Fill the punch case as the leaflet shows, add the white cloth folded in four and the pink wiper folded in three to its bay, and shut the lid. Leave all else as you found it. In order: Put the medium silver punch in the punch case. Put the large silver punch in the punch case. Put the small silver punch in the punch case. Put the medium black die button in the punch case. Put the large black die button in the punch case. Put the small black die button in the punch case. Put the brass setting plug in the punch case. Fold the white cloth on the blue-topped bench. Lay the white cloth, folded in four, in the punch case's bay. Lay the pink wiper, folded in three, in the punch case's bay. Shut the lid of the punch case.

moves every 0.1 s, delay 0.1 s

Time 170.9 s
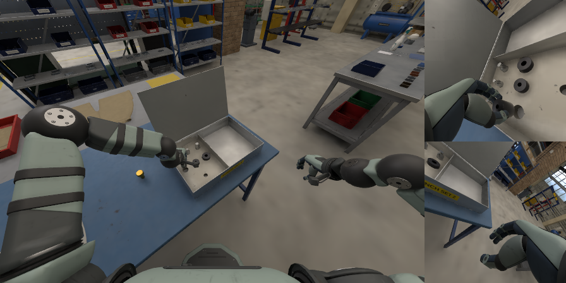C549 R585623317500600500500500600031t512517605i520561605m506561605r492534555e625575242 L464645344500600501504501400022t513479604i520446605m505443605r492464547e422549299 E500549

hold
L498499498
hold
hold
hold
L501502498504500503500
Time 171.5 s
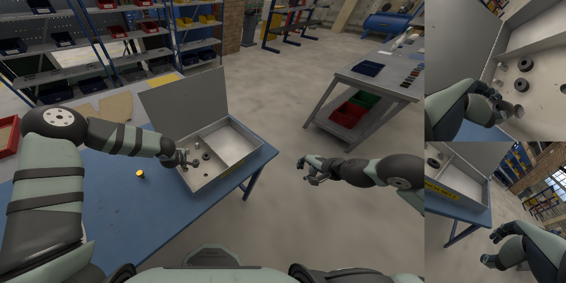C549 R585623317500600500500500600031t512517605i520561605m506561605r492534555e625575241 L464645344500600501504501400022t513479604i520446605m505443605r492464547e421549299 E500549

L503506496507500506500
L504510495508501507500
L503511496509500506500
L501510496508500506500
L500508496507500505500
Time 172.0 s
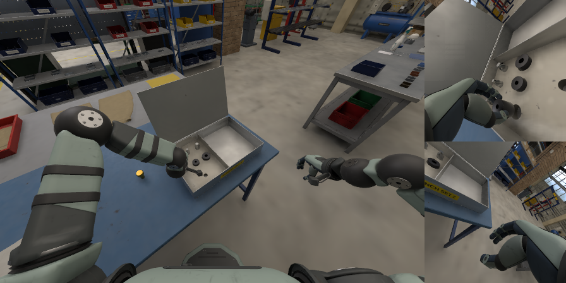C549 R584623317500600500500500600031t512517605i520561605m506561605r492534555e624575241 L465650343491599514504514401022t513479604i520446605m505443605r492464547e430552303 E500549

L500506497505500503500
L501504498503500502500
L500503498
hold
L499500499
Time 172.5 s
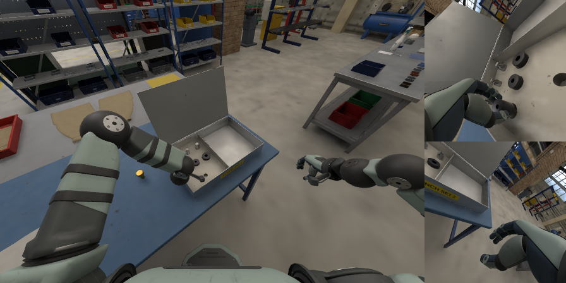C549 R584623317500600500500500600031t512517605i520561605m506561605r492534555e625575242 L465653342486597520503520402022t513479604i520446605m505443605r492464547e438557305 E500549

L499500499
hold
L499499498
hold
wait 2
L499500499501500500500
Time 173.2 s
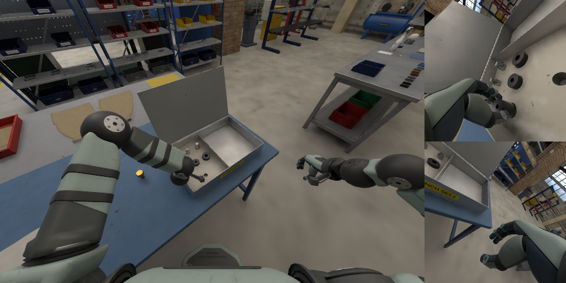C549 R584623317500600500500500600031t512517605i520561605m506561605r492534555e625575242 L465654342486597520503520402022t513479604i520446605m505443605r492464547e438557305 E500549

L500500498
L500501497
L501501497
L501500497500500499500
L501499497499500499500
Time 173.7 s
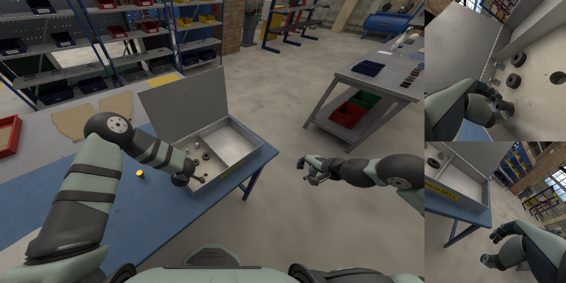C549 R584623317500600500500500600031t512517605i520561605m506561605r492534555e625575242 L466655342486597520503521402022t513479604i520446605m505443605r492464547e439558306 E500549

L499500498498500498500
L498501500496500497500
L497501500495500497500
L498500500496500497500
L497501501495500496500
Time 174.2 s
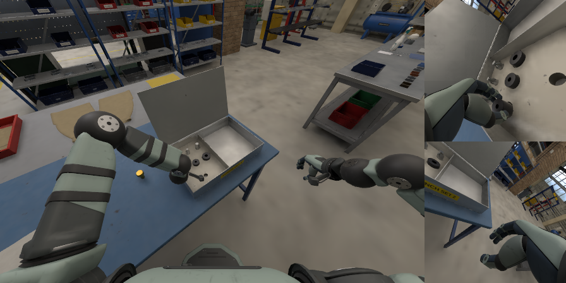C549 R584623317500600500500500600031t512517605i520561605m506561605r492534555e625575241 L466655342490598515503515401022t512479604i520446605m505443605r492464547e435557305 E500549

L497502501495500496500
L496503501494500495500
L495504501494500495500
L495503500496500497500
L496503499
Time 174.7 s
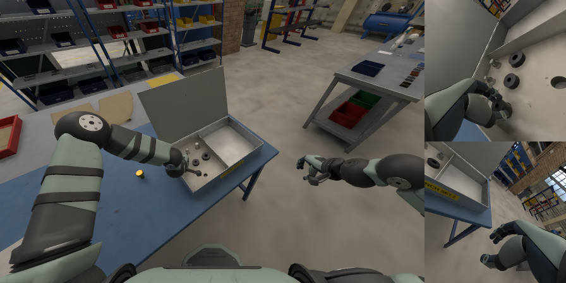C549 R584623318500600500500500600031t512517605i520561605m506561605r492534555e624575242 L465656343498600506504506400022t513478604i520445605m505443605r492464547e427556304 E500549

hold
hold
L497501498
L498499498
L498497499
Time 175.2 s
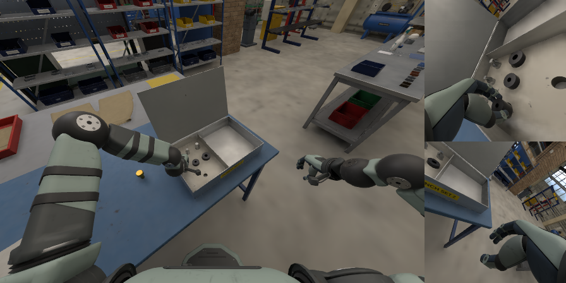C549 R584623318500600500500500600031t512517605i520561605m506561605r492534555e624575242 L465655343498600505504505400022t513478604i520445605m505443605r492464547e427556303 E500549

L499497499
L499497499
hold
hold
hold
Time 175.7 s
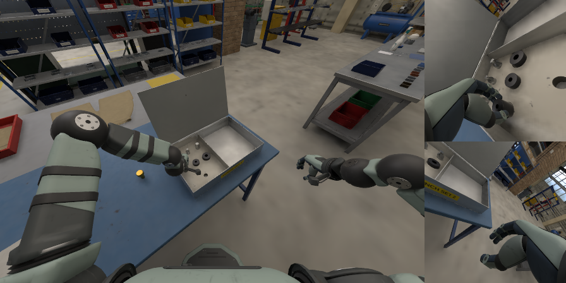C549 R585623317500600500500500600031t512517605i520561605m506561605r492534555e625575241 L465655343498600505504505400022t513479604i520445605m505443605r492464547e427555303 E500549

hold
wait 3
L499499499499500499500
hold
L499500500499500499500
L499500500499500499500
